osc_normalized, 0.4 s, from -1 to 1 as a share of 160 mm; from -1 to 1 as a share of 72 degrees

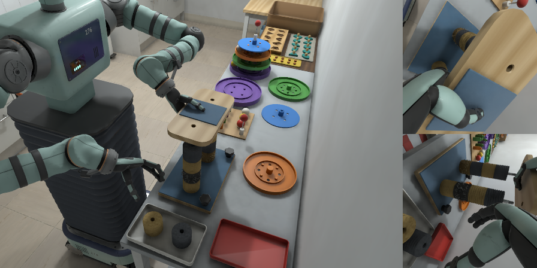R 412 -255 172, 71 -28 -65, 36 93 0, 72, tips 13 -3 105, 18 81 106, 3 81 105. L 479 -24 280, 99 -17 -1, 0 0 100, 15, tips 13 -26 104, 18 -53 105, 3 -53 105. Base. Camera 672 -655 787, -21 71 -67, 95 32 4

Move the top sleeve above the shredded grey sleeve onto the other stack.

[-0.010, 0.368, 0.243, 0.020, 0.066, 0.048, -0.80, 0.000, 0.000, 0.000, 0.000, 0.000, 0.000, 0.000, 0.000, 0.000, 0.070, 0.423, 0.078, 0.000, 0.000, 0.000, 1.00, 0.000, 0.000, 0.000, 0.000, 0.000, 0.000, 0.000, 0.000, 0.000, 0.000, 0.000, 0.000]
